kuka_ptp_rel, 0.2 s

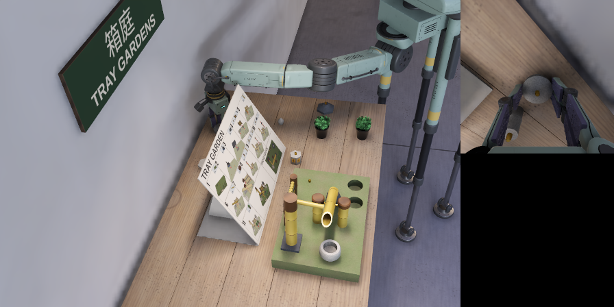R joints -14 104 98 53 74 93 -41, 877 -144 869, 0 0 -100, 4 -100 0, 51. Torso joints 590. Base. Camera 1392 1175 2091, -27 -67 -69, -88 46 -10

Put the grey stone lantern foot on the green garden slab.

PTP_REL {A1 0.16, A2 1.10, A3 -0.49, A4 -0.60, A5 -0.53, A6 1.19, A7 0.27}
GRIP(42.0)
